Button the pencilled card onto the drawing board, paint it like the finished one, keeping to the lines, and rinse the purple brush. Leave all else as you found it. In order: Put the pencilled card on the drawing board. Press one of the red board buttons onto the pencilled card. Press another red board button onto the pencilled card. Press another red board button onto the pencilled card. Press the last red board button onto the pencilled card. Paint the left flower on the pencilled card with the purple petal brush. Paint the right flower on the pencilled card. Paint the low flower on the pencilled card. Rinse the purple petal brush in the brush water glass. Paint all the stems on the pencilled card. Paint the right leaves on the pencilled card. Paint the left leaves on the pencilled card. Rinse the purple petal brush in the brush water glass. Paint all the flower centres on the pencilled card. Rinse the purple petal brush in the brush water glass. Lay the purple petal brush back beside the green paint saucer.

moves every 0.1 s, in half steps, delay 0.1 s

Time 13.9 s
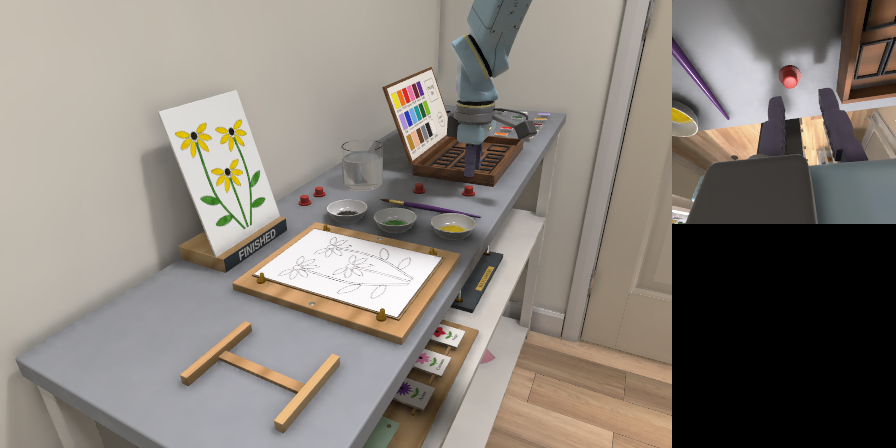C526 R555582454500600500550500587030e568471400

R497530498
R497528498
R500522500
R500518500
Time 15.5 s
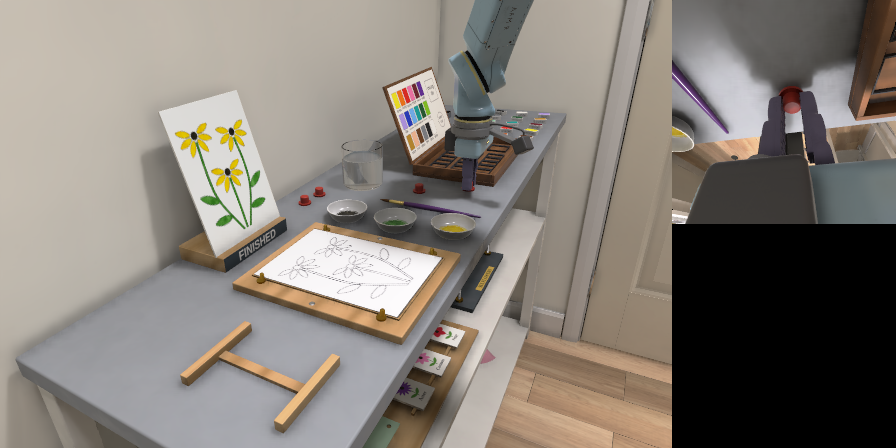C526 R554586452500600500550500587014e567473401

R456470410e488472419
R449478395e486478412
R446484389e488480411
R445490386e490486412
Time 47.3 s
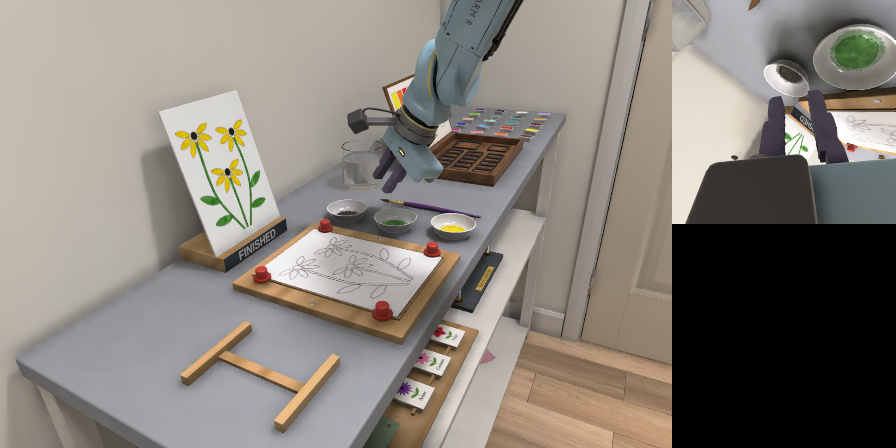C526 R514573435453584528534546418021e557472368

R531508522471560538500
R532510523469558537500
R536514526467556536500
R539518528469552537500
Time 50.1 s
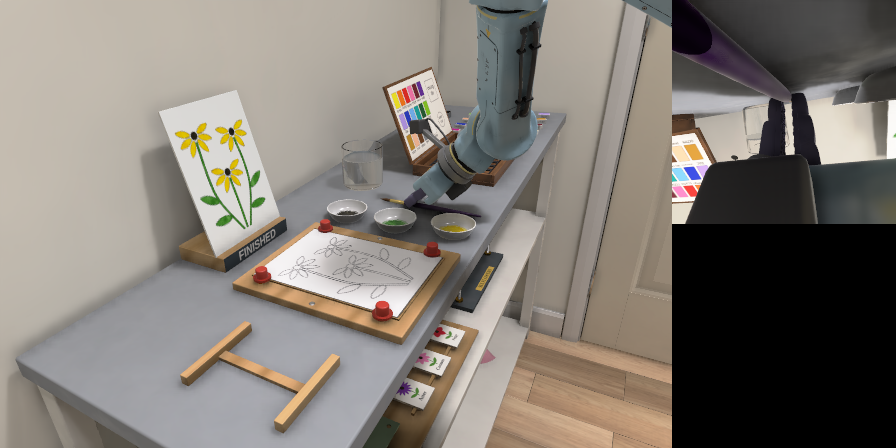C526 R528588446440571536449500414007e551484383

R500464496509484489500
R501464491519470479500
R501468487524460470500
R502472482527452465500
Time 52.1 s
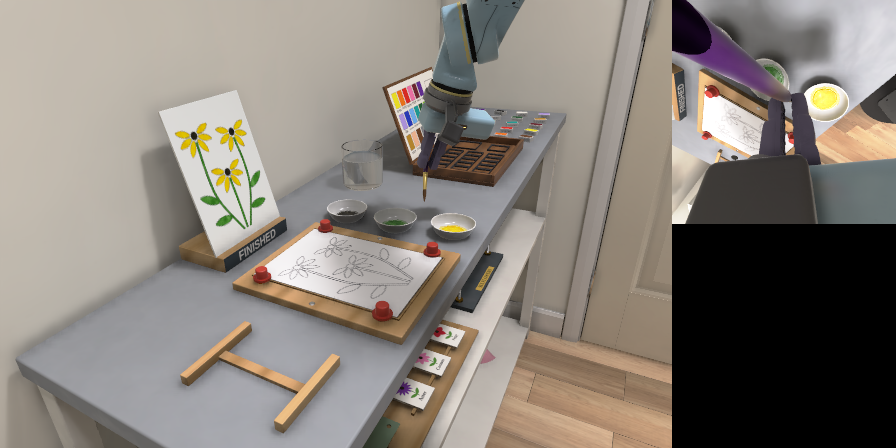C526 R531567429477596514596520521007e566463367

R502496482504432479500
R502500478503432481500
R505504477501436484500
R503512481499448487500e498504503
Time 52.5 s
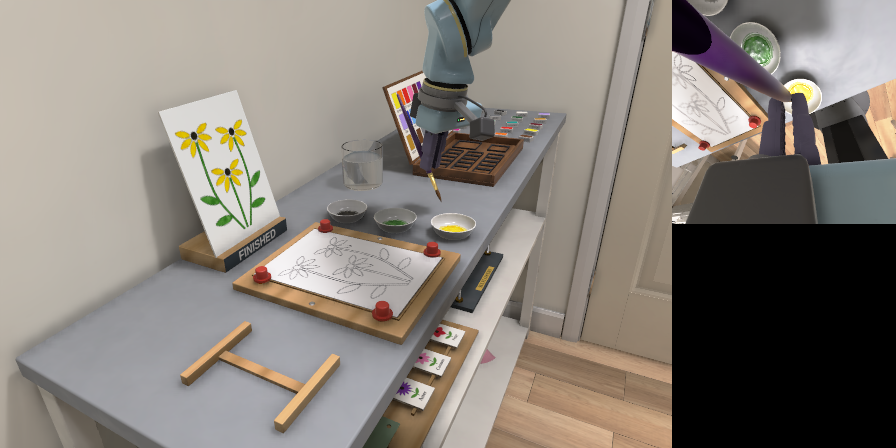C526 R531566425487599508574505567007e568461369

R502518482499464490500e490508501
R500518488499482494500
R500514496
R500510500500498500500
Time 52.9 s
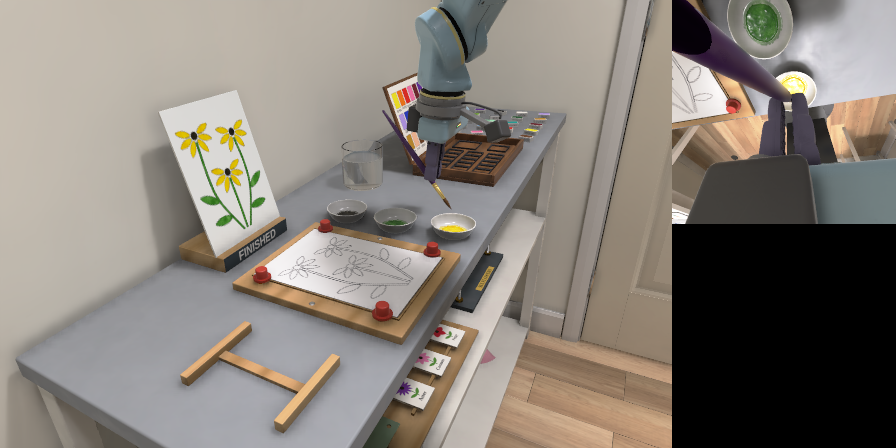C526 R532569421492600504552501586007e567462370

hold
hold
hold
R502510497501500498500
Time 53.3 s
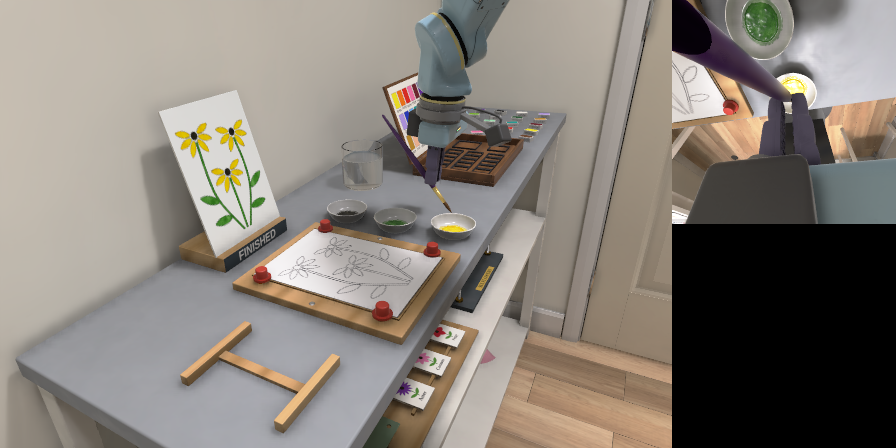C526 R532570421492600504551501586007e566462370

R505522496502500497500
R503534495
R501538498
R499530502
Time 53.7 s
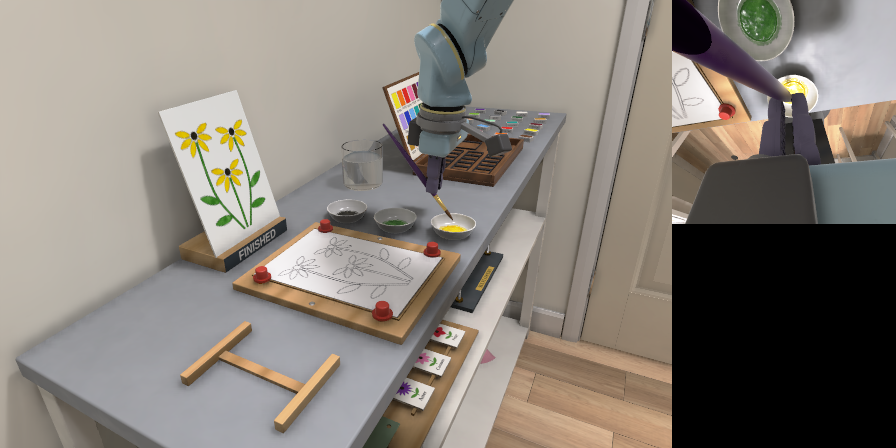C526 R533576420494600505551499586007e563465371

R496516502
R495504504
R495494504
R493476500
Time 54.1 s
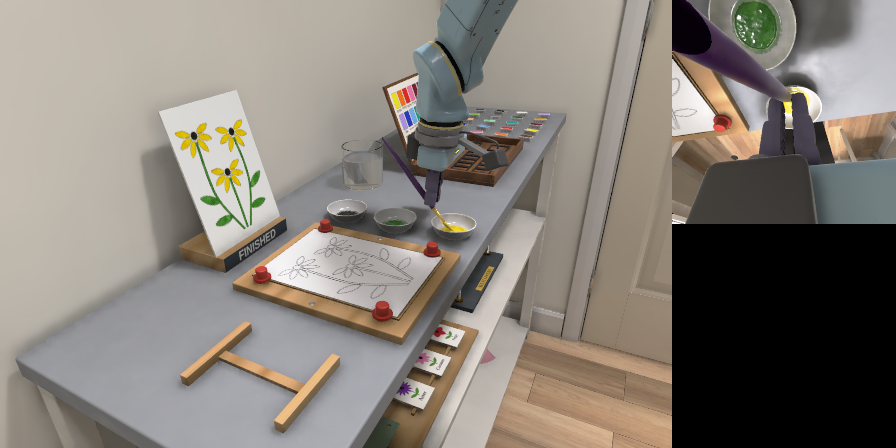C526 R532579421494600505551499586007e562467372

R487460494
R464460482
R440468468
R416482457499500497500
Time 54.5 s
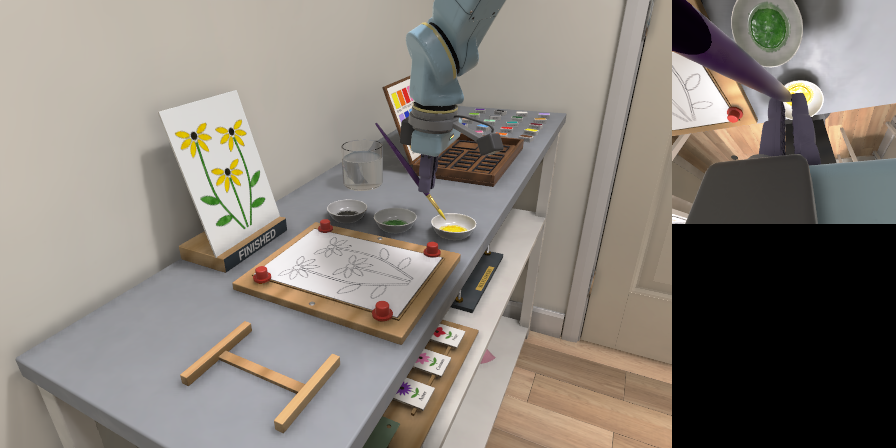C526 R528572419494600505551499586007e564465368

R401492455e461540453
R393498452
R391500448
R393502452
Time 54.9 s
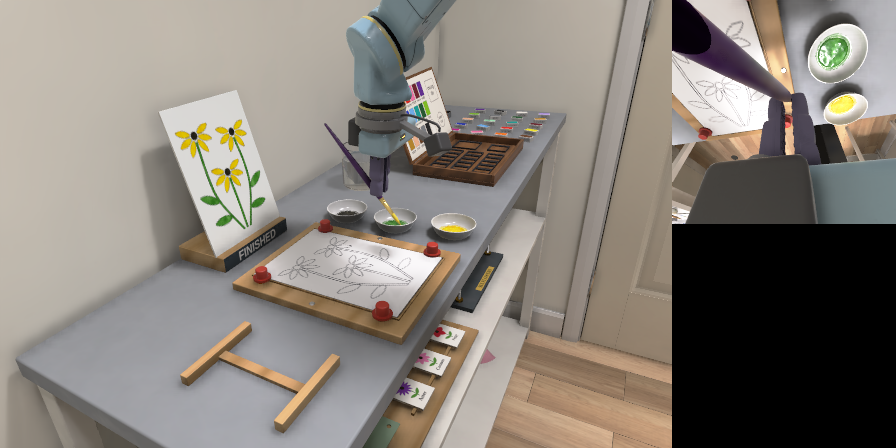C526 R508570409495600505551498586007e556472359

R393506452
R399508454
R406510458
R424512467
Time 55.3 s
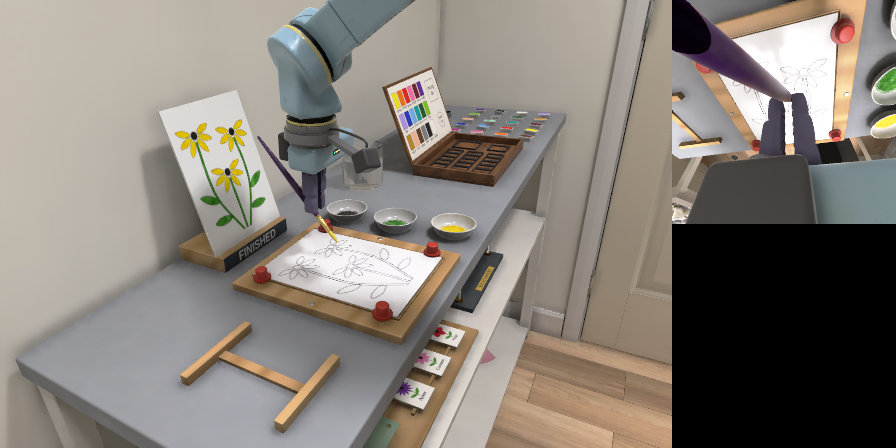C526 R485570398495600505551498586007e548485355

R444514476
R465512484e483536496
R478510490
hold
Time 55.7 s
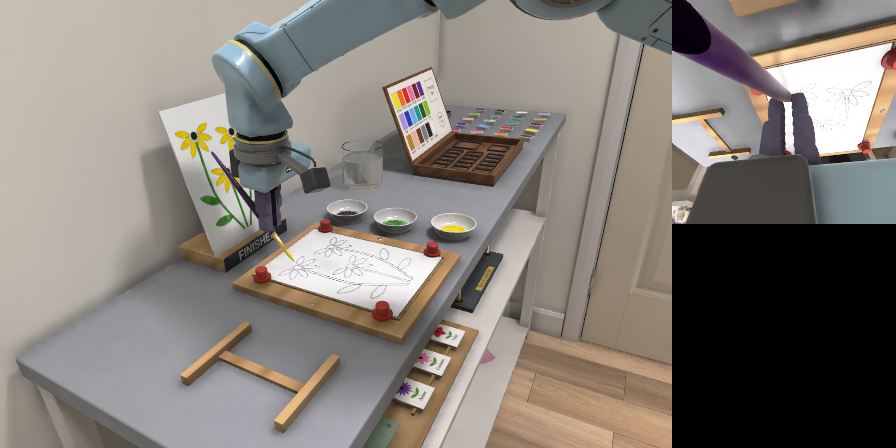C526 R471573392495600505551499586007e542496354

hold
hold
hold
R500504500
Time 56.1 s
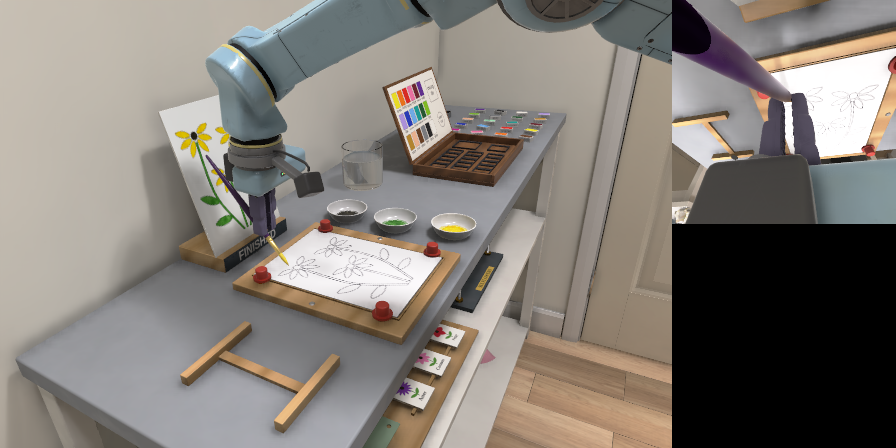C526 R471574392495600504551499586007e542497354

R497508501
R494510498
R492510495
R484510487
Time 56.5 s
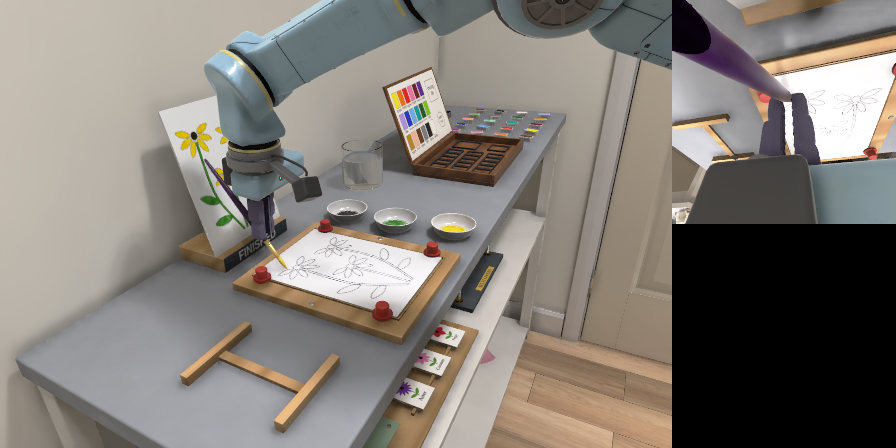C526 R470575392495600504551499586007e541498355

R479508484
R488504497
R501500513
R511500519
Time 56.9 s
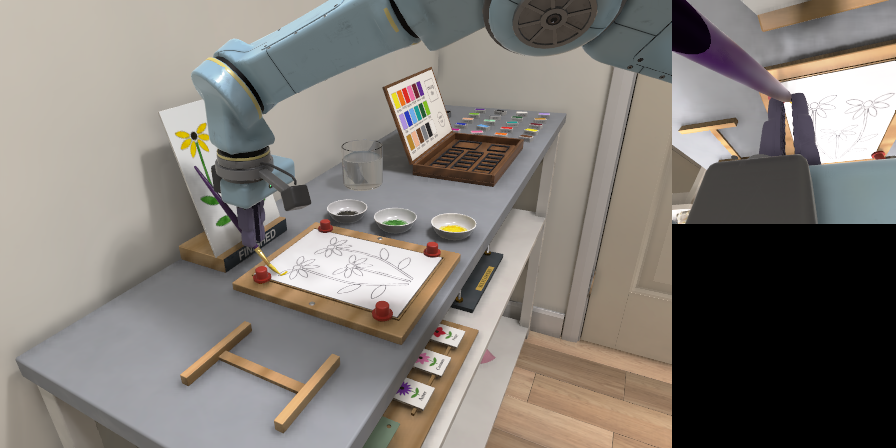C526 R467577390495600505551499586007e540501355

R514500516
R516500513
R515498507
R505500492
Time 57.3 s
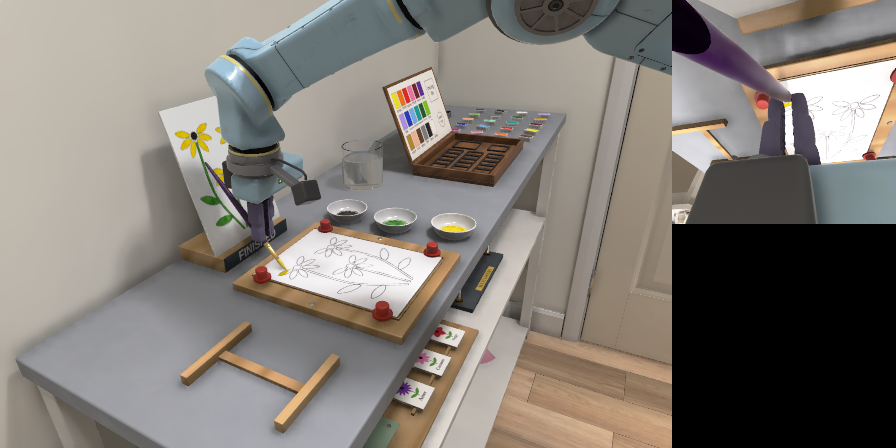C526 R470577394495600504551499586007e541498356

R493500478
R483502479
R482500488
R489494495
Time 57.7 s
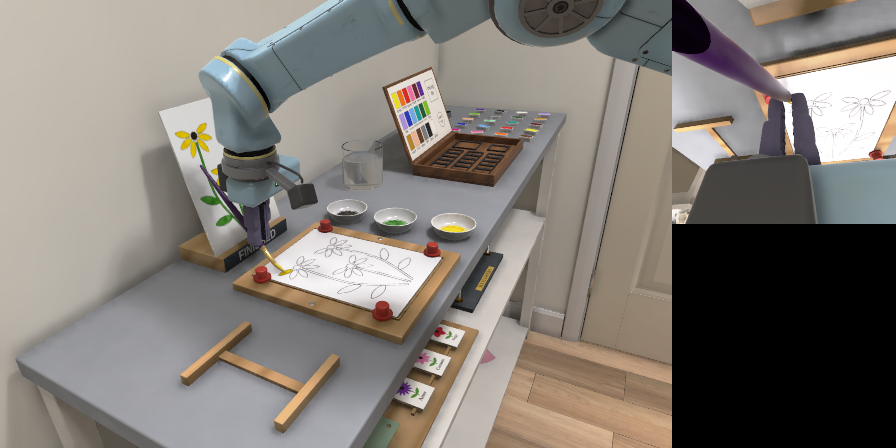C526 R468577390495600505551499586007e541499354

R499486497
R513488494
R523496491
R522504495
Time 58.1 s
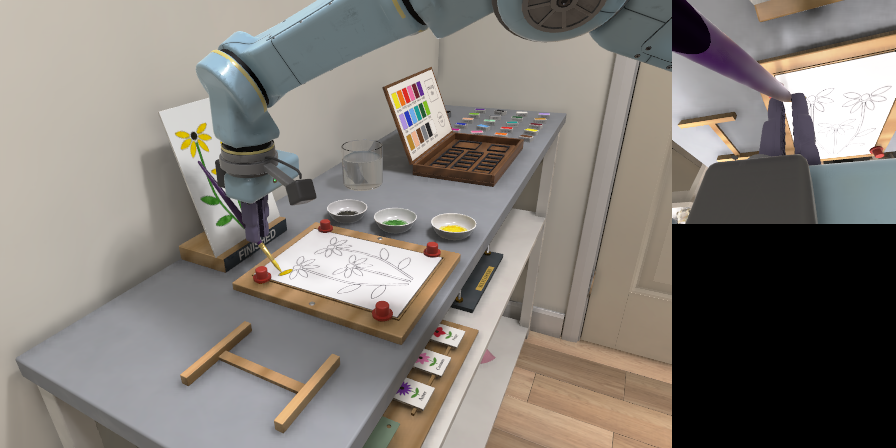C526 R470575389495600504551499586007e542497353

R518510505
R510510518
R501506524
R495504511
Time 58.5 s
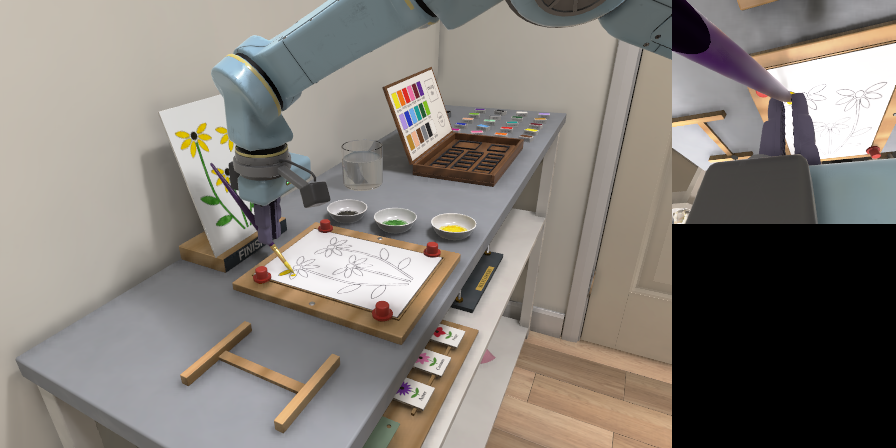C526 R472576392495600504551499586007e542496354

R494502491
R500500486
R504500491
R498498484
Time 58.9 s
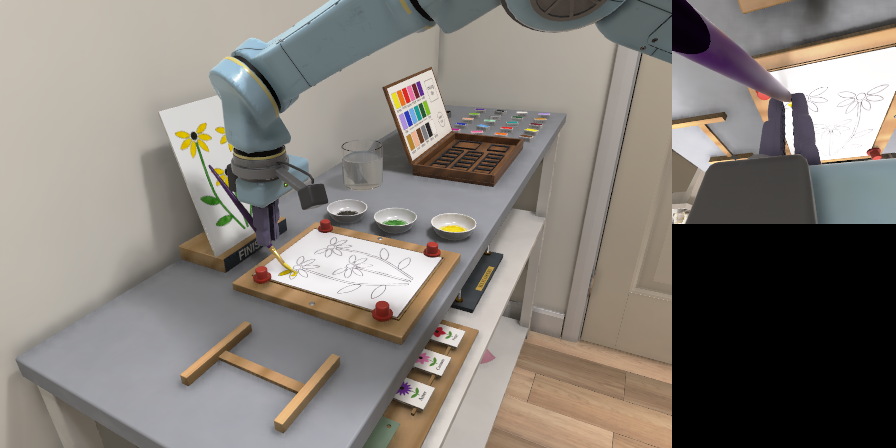C526 R472577390495600505551499586007e542497353

R490500475
R494500491
R500500514
R504500527
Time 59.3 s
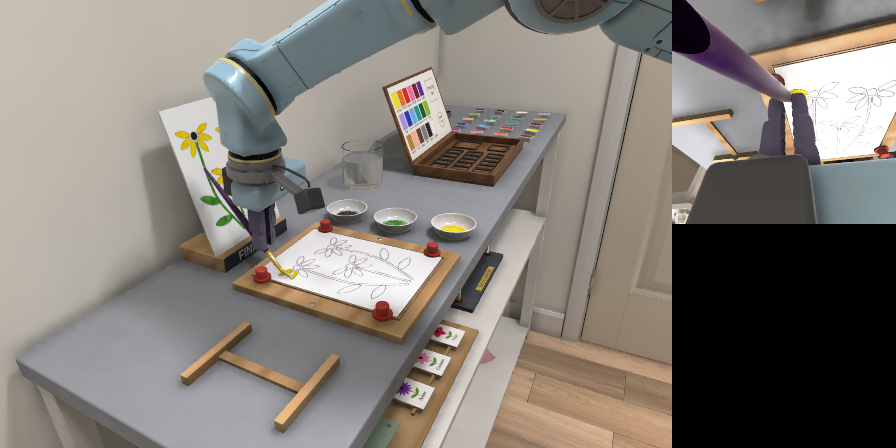C526 R471577389495600505551499586007e542497353

R503500521
R508492513e503496499
R513486501
R514490485
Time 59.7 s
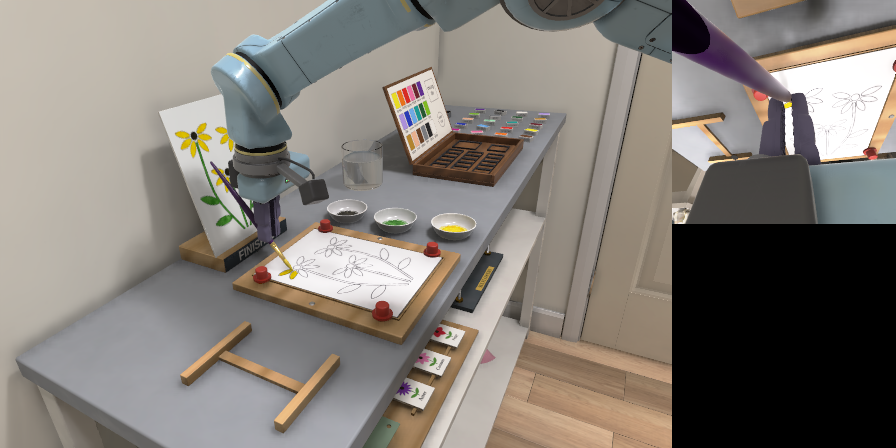C526 R472576391495600504551499586007e542496354

R516498479
R514506490
R509508508
R495510523
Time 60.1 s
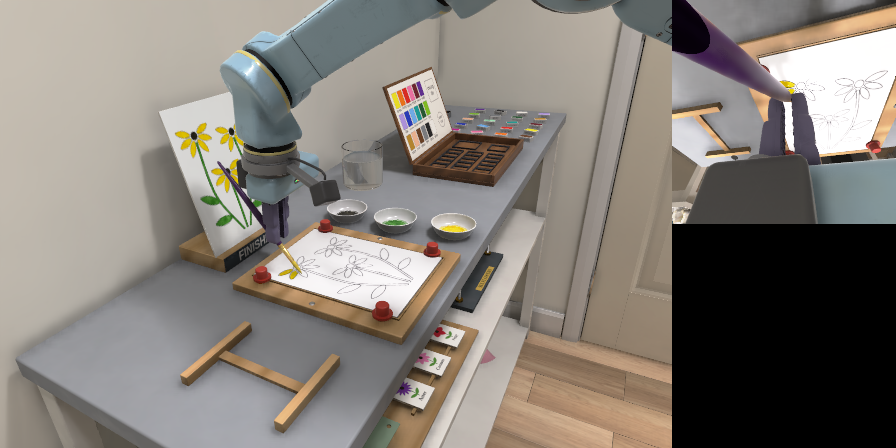C526 R475575389495600505551499586007e544493351

R484508521
R494504506
R509500489
R509498487
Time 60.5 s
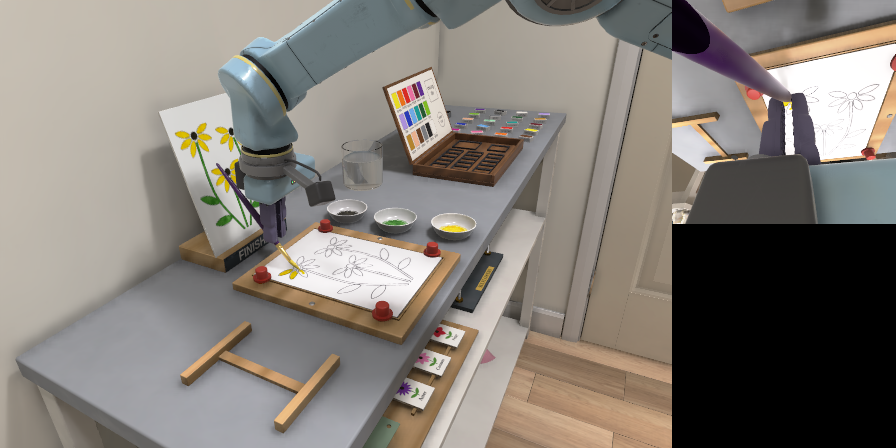C526 R475577391495600504551499586007e543494353

R499500490
R503500485
R506500480
R500498496
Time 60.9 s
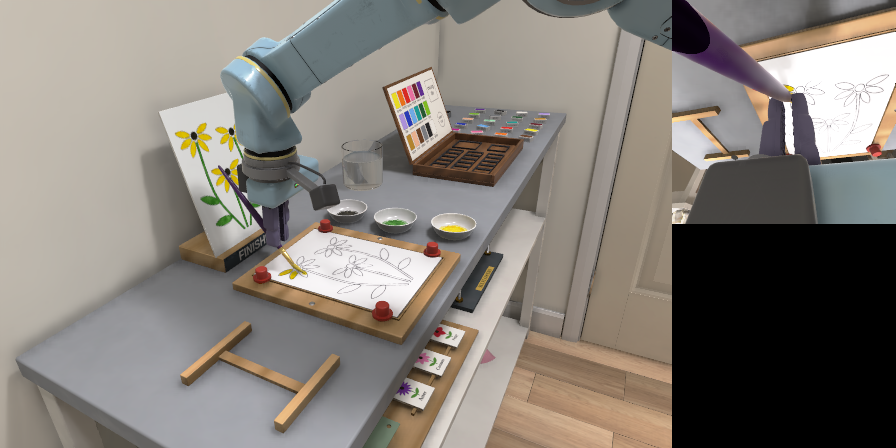C526 R476576388495600505551499586007e544493350

R492500516
R491502521
R495500516
R500492507
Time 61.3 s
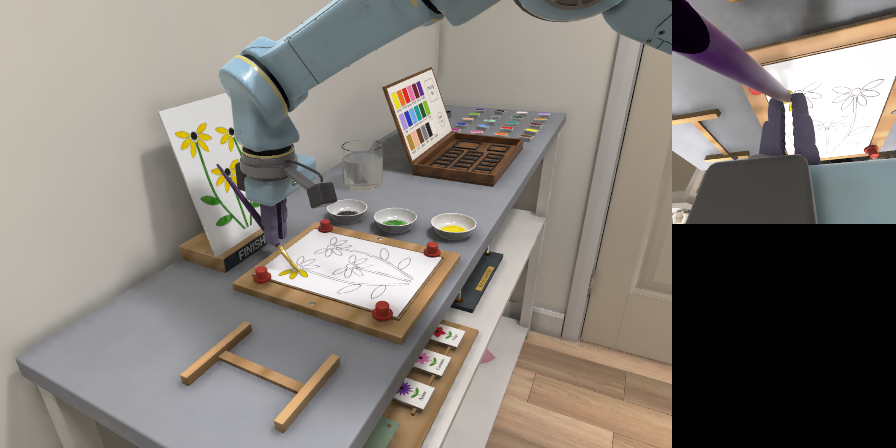C526 R474577391495600504551499586007e543495353

R508486505
R526484512
R544484521
R556488527
